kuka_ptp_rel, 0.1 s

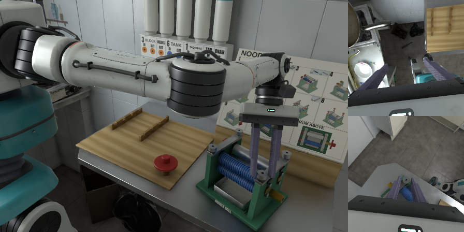R joints 64 87 -69 77 -104 106 146, 274 -663 173, -40 -16 -90, -38 93 0, 33. L joints 132 55 -95 116 -54 105 -115, 331 230 406, 0 0 -100, 0 -100 0, 128. Torso joints 401. Base. Camera -250 -695 578, 77 42 -47, 49 -87 2

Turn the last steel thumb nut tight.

R: PTP_REL {A1 -0.88, A2 2.81, A3 -0.23, A4 4.78, A5 -0.38, A6 -3.28, A7 -5.68}
